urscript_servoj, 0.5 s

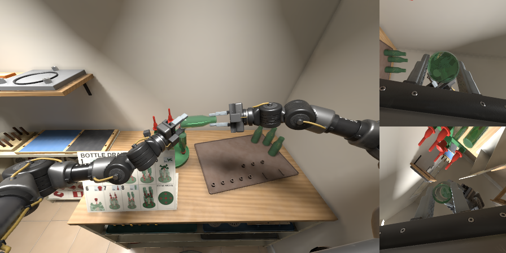R joints 81 63 -82 118 -20 9 27, 552 -174 379, 40 86 -30, -61 0 -79, 30. L joints 67 27 -94 120 29 -36 -42, 554 -55 380, 66 -75 9, -13 0 99, 49. Torso joints 856. Base. Head -9 40. Camera 134 -13 712, 75 -12 -65, -15 -99 0
servoj([1.4098, 1.1055, -1.4377, 2.0580, -0.3496, 0.1555, 0.4647]) # right
rq_move(185) # right
servoj([1.1644, 0.4679, -1.6322, 2.0859, 0.5122, -0.6353, -0.7275]) # left
rq_move(141) # left
set_torso([0.856])
set_base([0.000, 0.000, 0.0000])
set_head([-0.1523, 0.7023])

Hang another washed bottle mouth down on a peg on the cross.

servoj([1.4088, 1.1055, -1.4367, 2.0608, -0.3466, 0.1514, 0.4585]) # right
rq_move(125) # right
servoj([1.1643, 0.4676, -1.6315, 2.0878, 0.5119, -0.6379, -0.7283]) # left
rq_move(164) # left
set_base([0.000, 0.000, -0.0002])
